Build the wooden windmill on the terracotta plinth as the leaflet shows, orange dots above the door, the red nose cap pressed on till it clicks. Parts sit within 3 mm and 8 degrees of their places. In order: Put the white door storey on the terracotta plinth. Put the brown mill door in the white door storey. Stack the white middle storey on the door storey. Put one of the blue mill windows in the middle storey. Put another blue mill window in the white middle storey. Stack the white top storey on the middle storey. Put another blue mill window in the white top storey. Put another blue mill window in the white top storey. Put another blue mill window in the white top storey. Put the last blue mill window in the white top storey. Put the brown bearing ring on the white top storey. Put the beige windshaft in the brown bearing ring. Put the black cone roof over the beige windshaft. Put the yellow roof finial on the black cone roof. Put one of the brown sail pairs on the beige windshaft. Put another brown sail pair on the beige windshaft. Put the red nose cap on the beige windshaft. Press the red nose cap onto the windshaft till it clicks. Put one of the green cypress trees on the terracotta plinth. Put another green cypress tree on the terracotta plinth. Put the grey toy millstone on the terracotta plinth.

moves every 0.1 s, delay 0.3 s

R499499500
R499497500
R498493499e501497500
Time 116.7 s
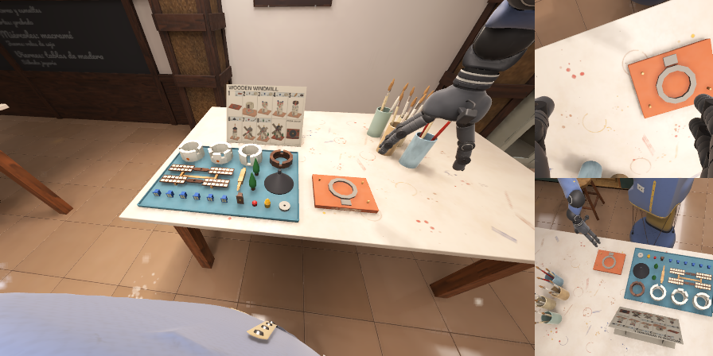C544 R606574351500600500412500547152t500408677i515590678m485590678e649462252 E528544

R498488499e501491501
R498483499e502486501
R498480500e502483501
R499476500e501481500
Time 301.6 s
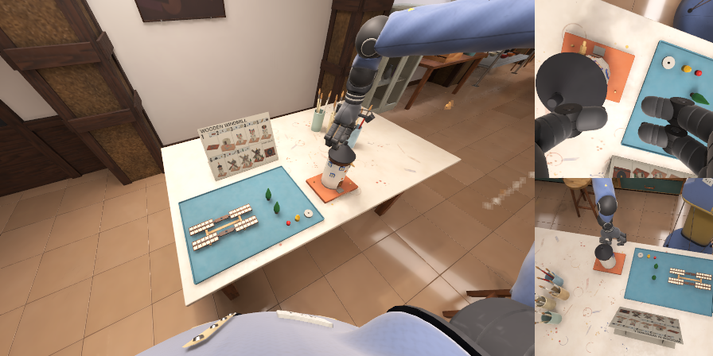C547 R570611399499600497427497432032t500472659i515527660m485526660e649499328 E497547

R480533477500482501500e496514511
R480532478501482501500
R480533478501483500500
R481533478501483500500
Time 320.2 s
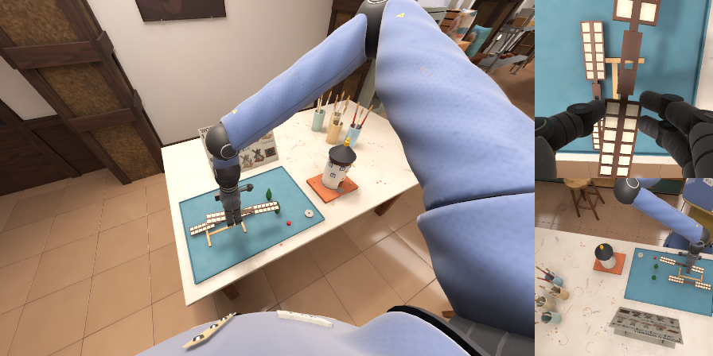C548 R466654345488599504534508406036t500468676i515527678m485527677e565512370 E497547

R539494515501501509500e580513479
R539496514501501509500e580517475
R539499514502501509500e577521471
R538500512502501509500e576523466
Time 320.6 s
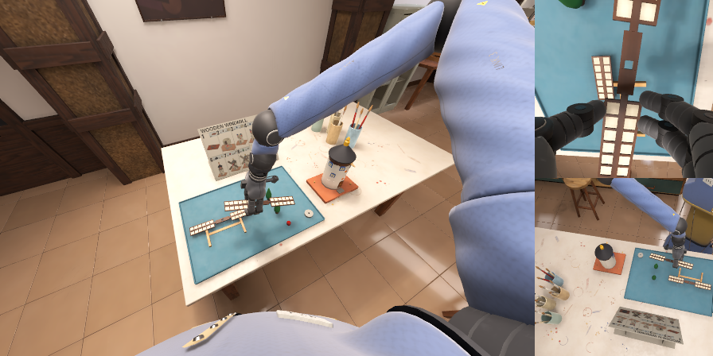C548 R483648353476597506529513405036t500468676i515527678m485527677e596509364 E497547

R538501511502501509500e572526462
R538502511503501509500e571528457
R538502511504501509500e567528453
R539503510505502509500e563529449
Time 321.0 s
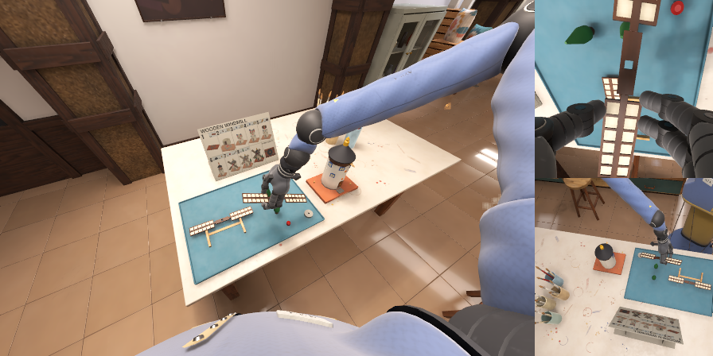C548 R500647359462592509525519405036t500468676i515527678m485527677e628516351 E497547

R539502508505502510500e558528445
R539502507505503510500
R540501506506504509500
R540499505507505509500i500480493
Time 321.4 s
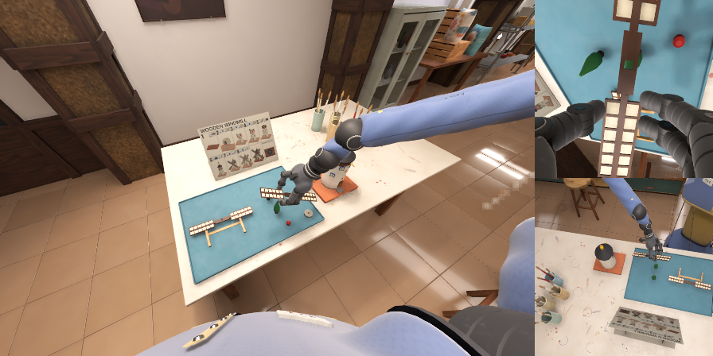C548 R516648364450586514520528406036t500468676i515527678m485527677e656527332 E497547

R540498504507505509500e541525433
R541496503508506509500e536524430
R542495502508507509500e532525427
R543494501509508509500e528524425
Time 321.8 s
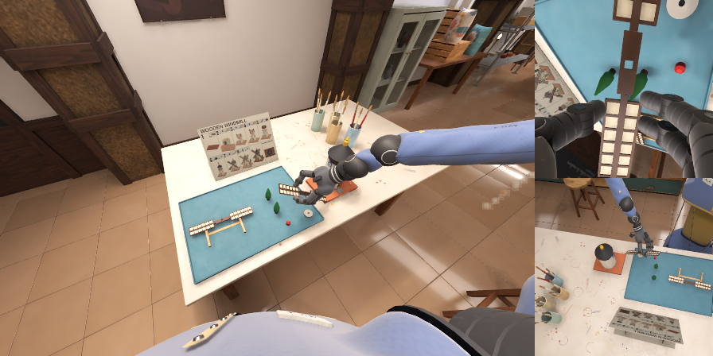C547 R533648368440576524511538408036t500468676i515527678m485527677e677540306 E497547

R543493501510509509500
R543492500510511509500
R542492500511511510500
R540491501512511510500
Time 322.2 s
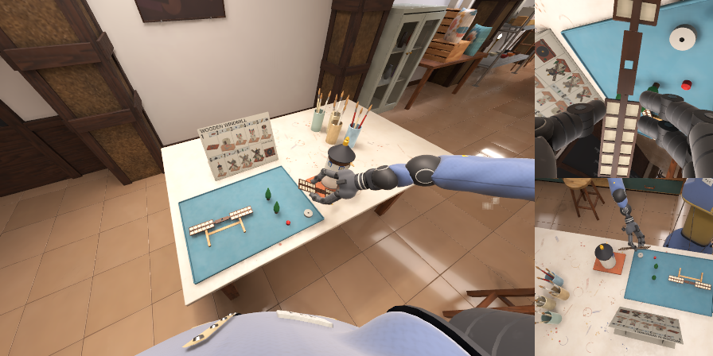C547 R552646370433564539496549413036t500468676i515527678m485527677e690549276 E497547

R537492503512512509500
R533492504512512509500
R529492505513512509500e500506476
R525493507513512509500e500504492
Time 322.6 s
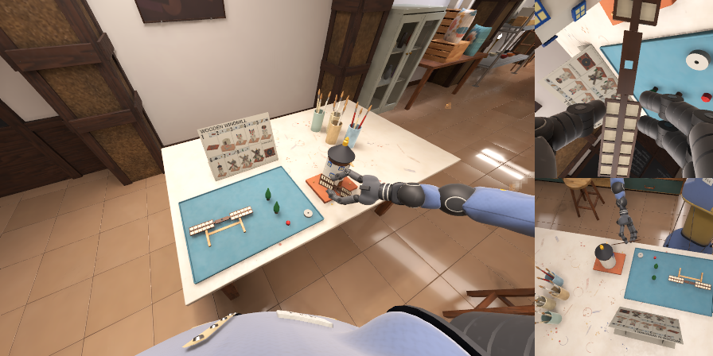C547 R570642372434546559475560424036t500468676i515527678m485527677e695557248 E497547

R522493509514512508500e499502509
R518494512514511508500
R514494517514511508500
R508496520511510506500e494501556
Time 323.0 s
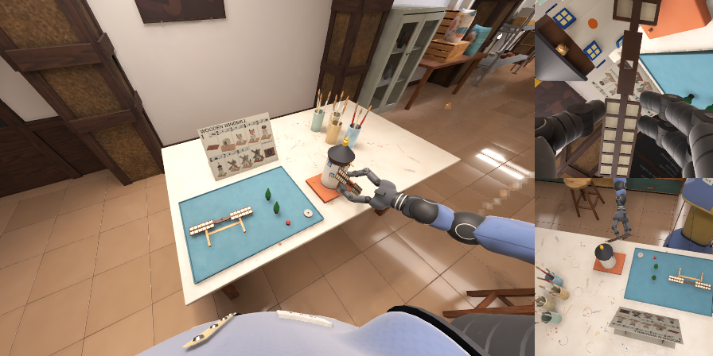C547 R584639375441526576455568442036t500468676i515527678m485527677e696559237 E497547

R500496521508507505500e492506551
R495497516506504503500e493508539
R494498508e496505522
R496498502501501501500e498503509
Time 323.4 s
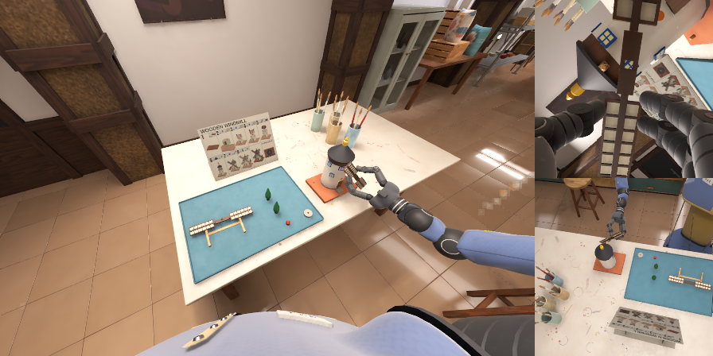C547 R592637382452506587440571462036t500468676i515527678m485527677e695559252 E497547

hold
Ri500479492m500492498
R498495501501500499500
R498489503501498496500
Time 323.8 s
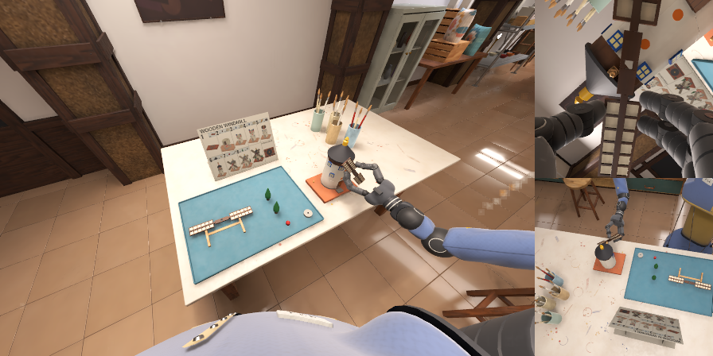C547 R592636387455500589437571468036t500468676i515527678m485527677e693561261 E497547

R497485505501497495500
R496486506e502498488
R497491505e501501494
R498495502500500499500
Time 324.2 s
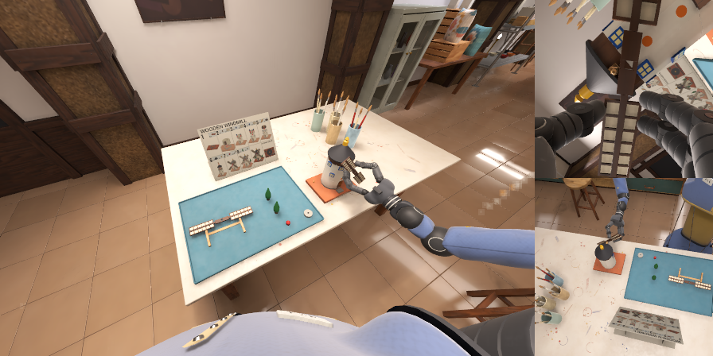C547 R591634387454500589439572468036t500468676i515526678m485527677e694560260 E497547

hold
hold
hold
hold
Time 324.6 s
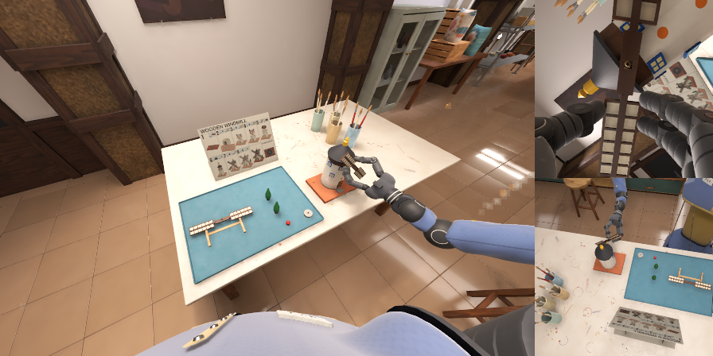C547 R590631390453501588441574468036t500468676i515526678m485527677e694560257 E497547

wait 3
R498499499
R498499500501500499500
R498499501
R497499502
R497499502
R497498502e499504499
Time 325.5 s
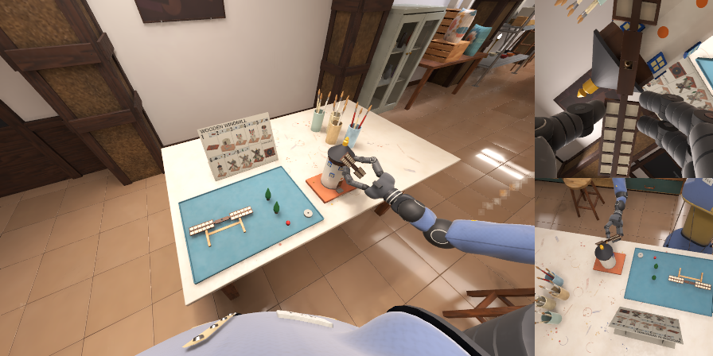C547 R590631390453501588442575468036t500468676i515526678m485527677e694560258 E497547

R498498503
R498499503
R497498503
R497498503
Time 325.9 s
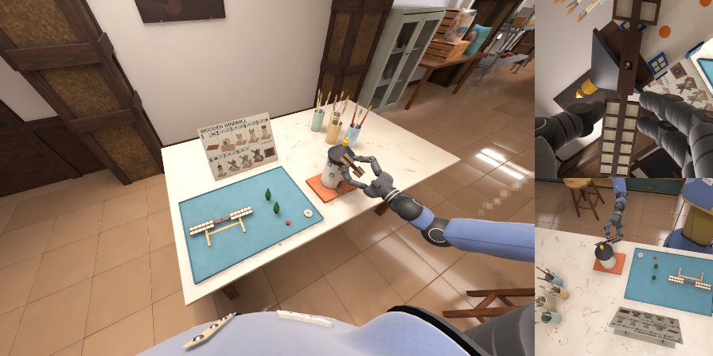C547 R589631391453501588442575468036t500468676i515526678m485527677e694561259 E497547

R497498503
R497498502
R497498502
R497498503
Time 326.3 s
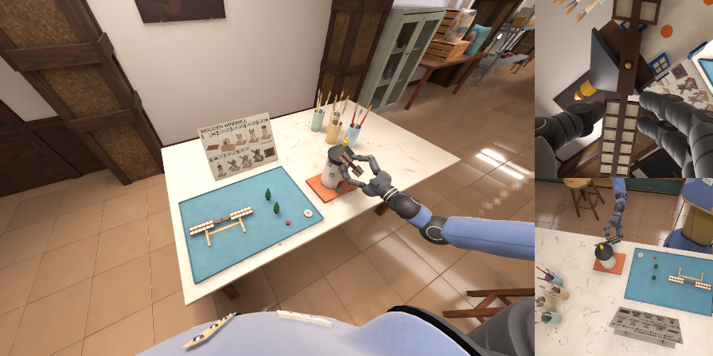C547 R588631393453501588442575468036t500468676i515526678m485527677e694562260 E497547

Rm500493499
R498498500
hold
hold
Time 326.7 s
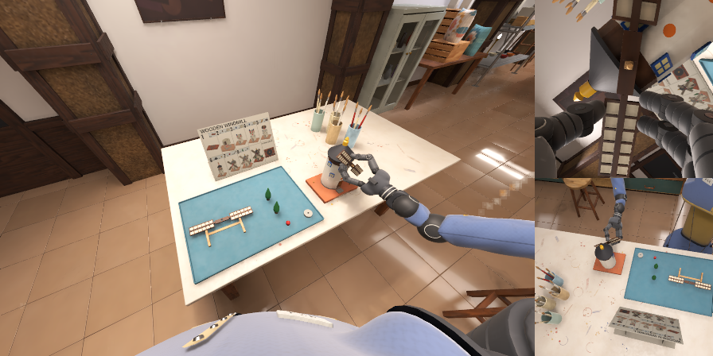C547 R588631394453501588442575468036t500468676i515526678m485527677e693562262 E497547

hold
Rt500509498i500489497m500496499
Rt500501500i500499500m500499500
Rt500499500i500501500m500502500
Rt500498500i500503500m500503500
Rt500497500i500503500m500504500
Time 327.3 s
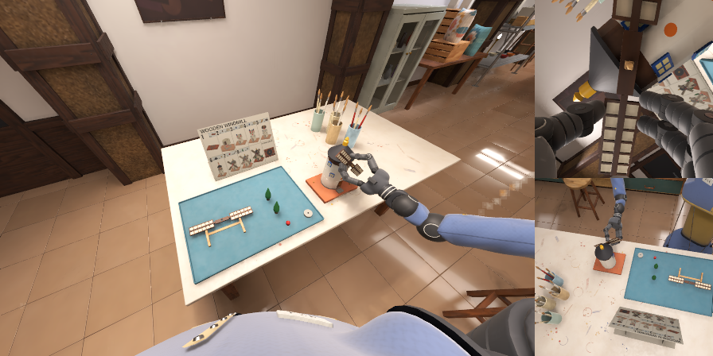C547 R587631395453501588442575468036t500468676i515526678m485527677e693562262 E497547

Rt500495500i500508500m500507500
Rt500495500i500508500
Rt500498500i500506500m500505501
hold
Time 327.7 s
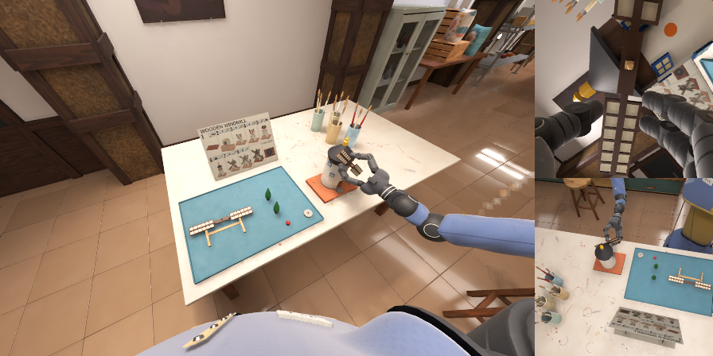C547 R587631395453501588442575468043t500465676i515530678m485530677e693562262 E497547

hold
Rm500501500
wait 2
R505499487
R510499476t500499500i500501500m500501500
R510502473496500502500
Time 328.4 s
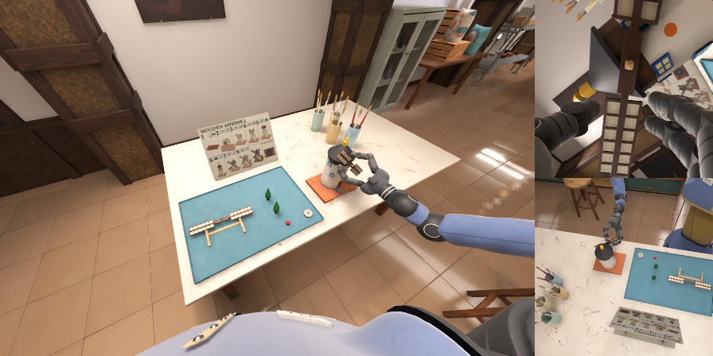C547 R587631395453501588442575468052t500462676i515537678m485536678e693562262 E497547

R504506478491499506500
R498510483487499508500
R494512488485500509500
R490512491485501509500
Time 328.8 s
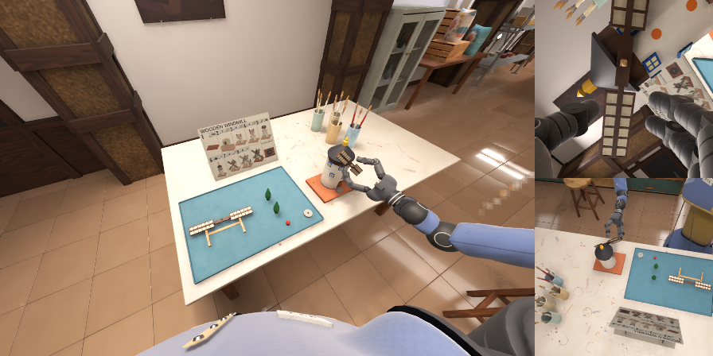C547 R591632386453504588440572465054t500461676i515537678m485537678e695560254 E497547

R488512492484501509500
R486512494484501509500
R485512495484502509500
R483513497484503508500
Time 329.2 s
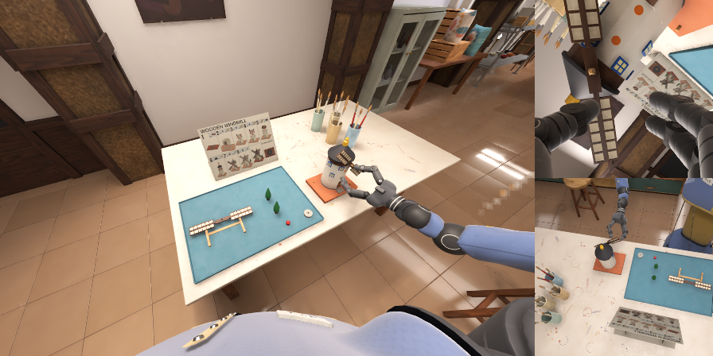C547 R588638381452516586431554451054t500461676i515537678m485537678e695559249 E497547

R482513498483503508500
R479512499483503508500
R477512500484504508500
R474511502484504507500
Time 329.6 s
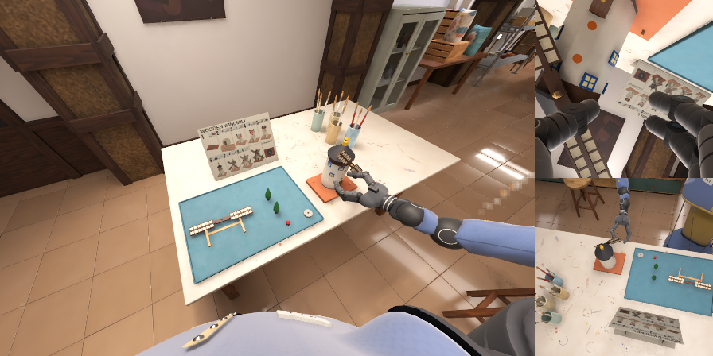C547 R581645380452529582423531444054t500461676i515538678m485537678e695559251 E497547

R473512503483505507500
R471511504483506507500
R469510505484506506500
R466510505484506506500e489502542
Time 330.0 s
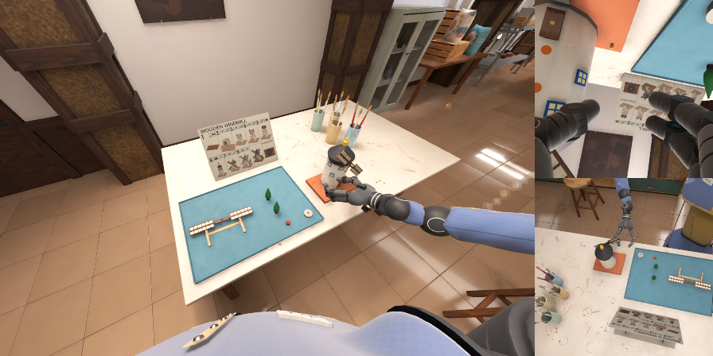C547 R571651381452543576418507444054t500461676i515537678m485537678e694560259 E497547

R464508506484507506500e486500547
R463506506483507505500e481498551
R461506505483508504500e478497555
R459503506484509503500e473494560
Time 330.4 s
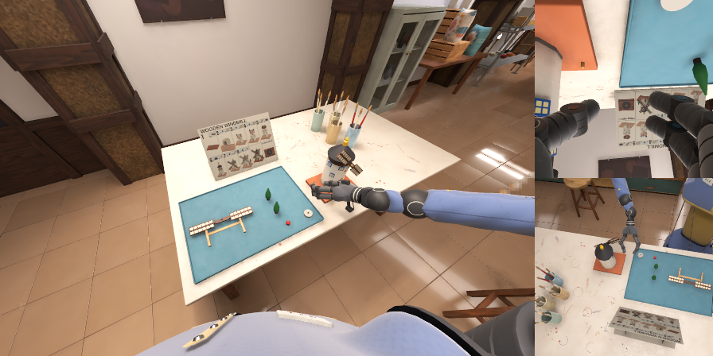C547 R558656383453556569413485453054t500461676i515537678m485537678e690563275 E497547

R458500505484510502500e468492563
R457496504484511502500e462487565
R457495502485511501500e456487564
R457493500486512500500e451486564
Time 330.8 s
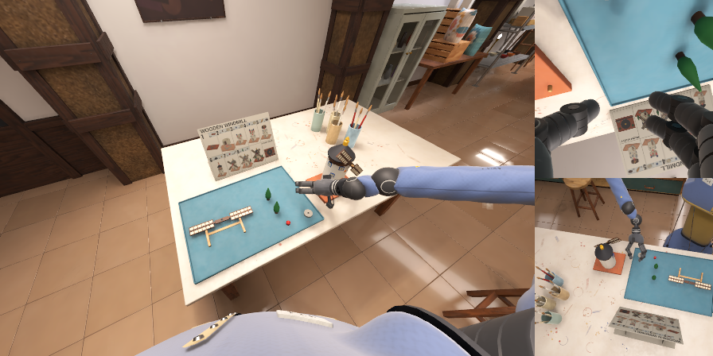C547 R543660385456567560410471467054t500461676i515538678m485537678e681562300 E497547

R458493498486513499500
R459493497487513499500
R459494495487513499500
R460496492487513499500e439480548
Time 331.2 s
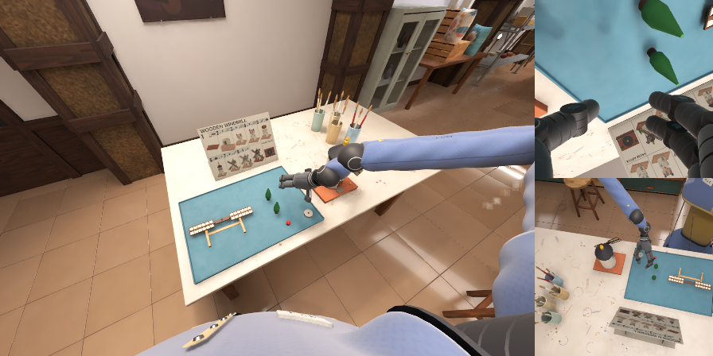C547 R524658385465579550407463493054t500461676i515538678m485537678e663557327 E497547

R460498491487514499500e437481544
R461500490488515498500e439487537
R462503489488515499500e442492531
R463506488489515499500
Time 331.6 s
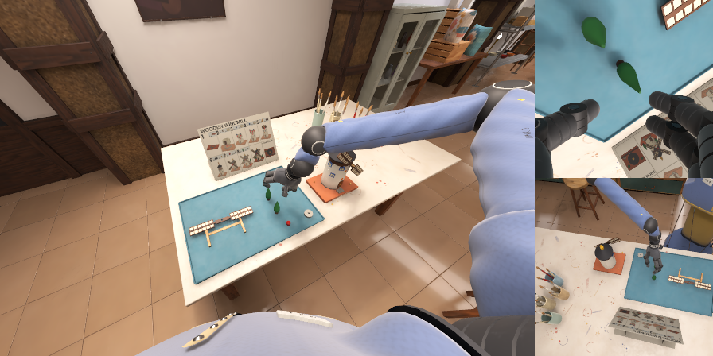C548 R509657383472587542408464514054t500461676i515538678m485537678e637549350 E497547

R465508487489515499500
R465506487489515499500
R466510486489516499500
R465511486490516499500e454508513
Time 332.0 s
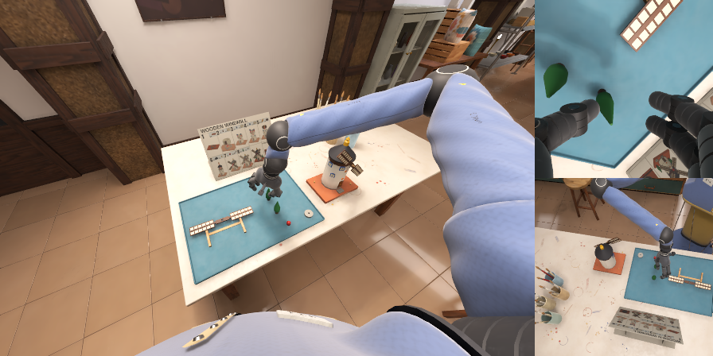C548 R492660378483594529415471543054t500461676i515538678m485537678e612545365 E497547

R466512486491515498500e453502512
R467513486491515498500e453503509
R467514487491516498500
R468518485492516497500e459516506
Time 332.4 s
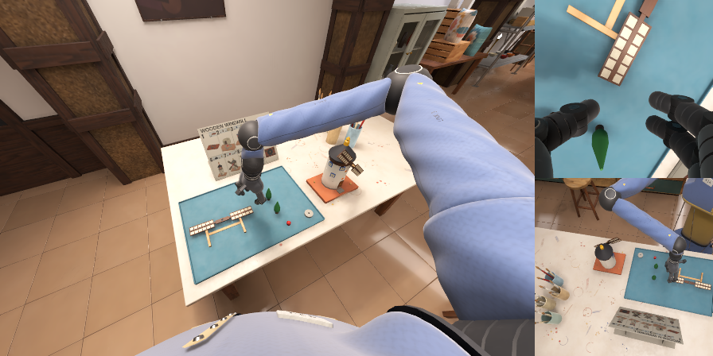C548 R478664372490598517428481567054t500461676i515538678m485537678e591547372 E497547

R469516486493516497500
R474519487494513497500e461501503
R481519491495509498500e471502501
R489511496498505499500
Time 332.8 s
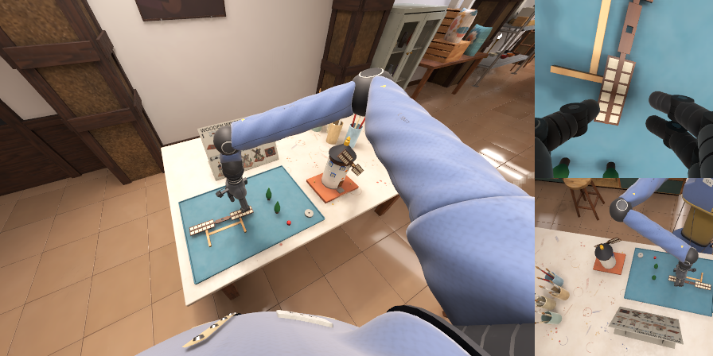C548 R464672366497600506446493584054t500461676i515538678m485537678e570550375 E497547

hold
hold
hold
R500506495500502500500
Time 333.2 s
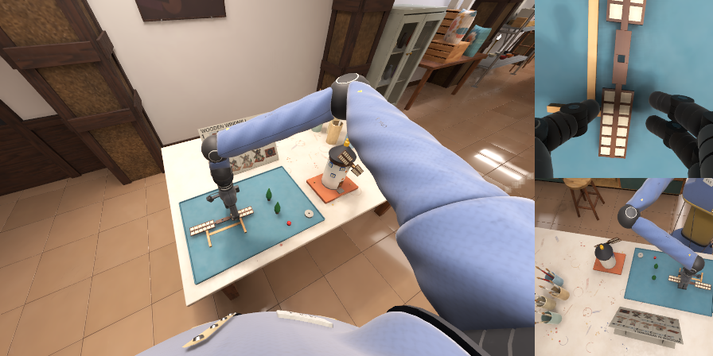C548 R458679363500600500456500590054t500461676i515538678m485537678e558553376 E497547

R501514492500504500500
R501516493
R500513497500501500500
R499506499
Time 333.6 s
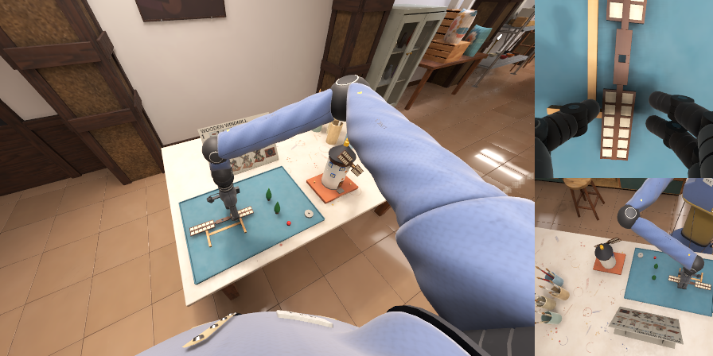C548 R458681362500600500458500591054t500461676i515538678m485537678e557554376 E497547

hold
R499499498
Rt500505500i500495500m500495500
hold
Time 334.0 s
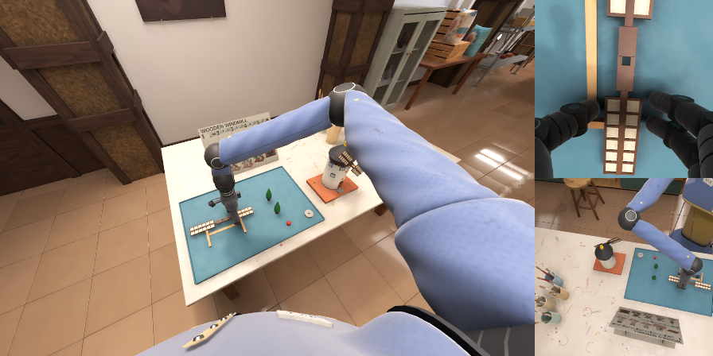C548 R458686361500600500460500591054t500461676i515538678m485537678e557559376 E497547

Ri500495500m500495500
Rt500505500i500494500m500495500
Rt500505500i500495500m500495500
Ri500495500m500495500
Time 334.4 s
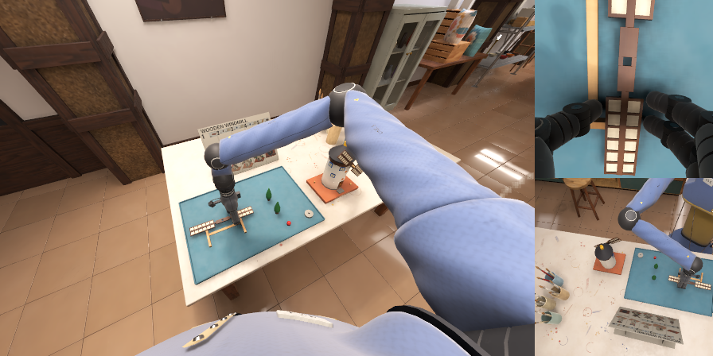C548 R458686361500600500460500591047t500465676i515534678m485533678e557559376 E497547

Rt500499500i500499500m500499500
Rt500507498i500494498m500495498
Rt500514496i500489497m500489497
Rt500521493i500485495m500485495
Rm500486496
Ri500485496m500485496
hold
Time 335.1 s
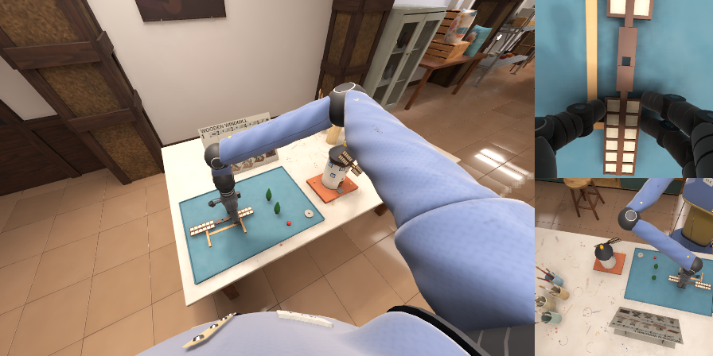C548 R458686361500600500460500591038t500468676i515529678m485529678e557559376 E497547

hold
R499485499e501489501
R501471500e505479502
R508463502502498501500
R517462505504495503500
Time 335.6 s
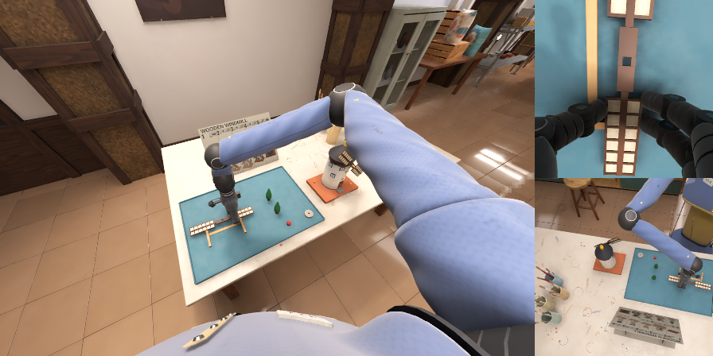C548 R458686361500600500460500591036t500470676i515528678m485528678e557559376 E497547

R529466507507493506500
R538467511509491507500e563476492
R544471511510490508500e572480487
R545476510510490508500e572481483
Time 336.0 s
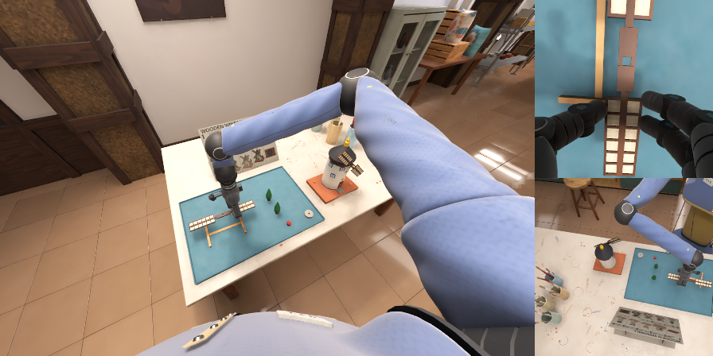C548 R462672362498600503456496590036t500470676i515528678m485528678e565549376 E497547

R543480510510490507500e572482479
R540486509509491506500e570495476
R540489508508492506500e573506471
R540491508509492506500e574509466
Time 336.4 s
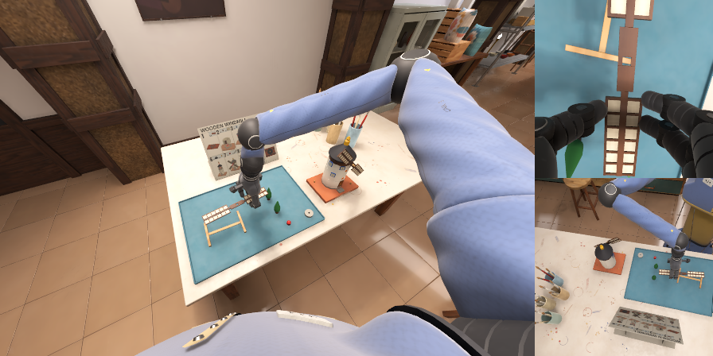C548 R480659367484597517446477581036t500470676i515528678m485528678e593538371 E497547

R540495507509493506500
R539496506509493506500
R538498505509493505500
R538500504509494505500e564520450
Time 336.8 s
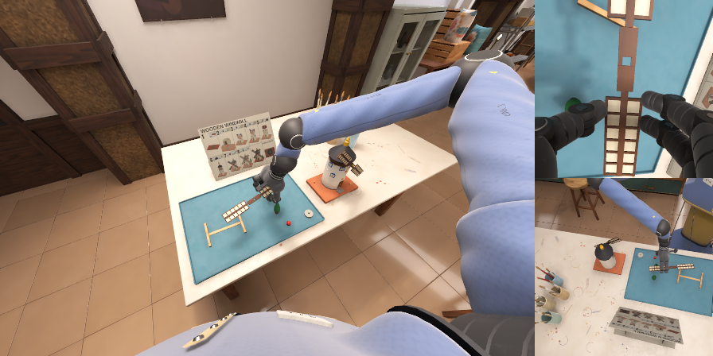C548 R498654372472592527439461569036t500470676i515528678m485528678e623537359 E497547

R538502504509494505500
R540503503509494505500
R541504503510495505500
R542504502511495505500
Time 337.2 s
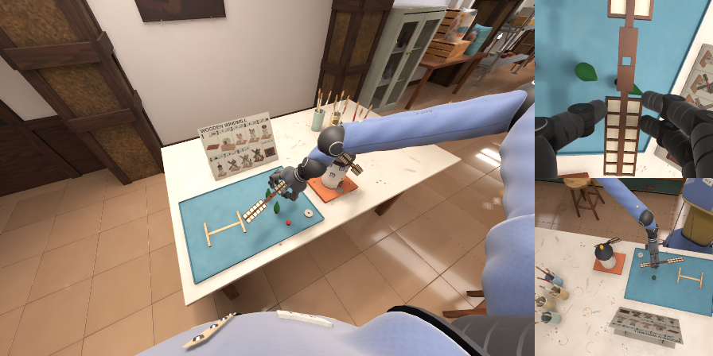C548 R514653375462585536436448556036t500470676i515528678m485528678e650545340 E497547

R542505500511495504500e545519429
R544505498512496504500e540514427
R545505496513496504500e536511425
R548504493515497504500e531508423
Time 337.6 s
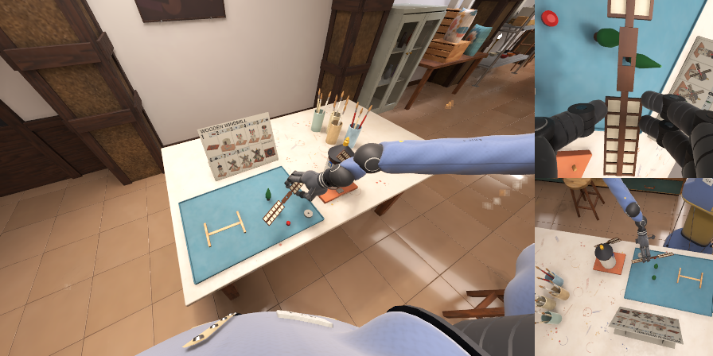C547 R531655377454577544436436543036t500470676i515528678m485528678e674555313 E497547

R550502490517498503500
R551498488518499502500
R551494487519500502500
R549491489519501502500
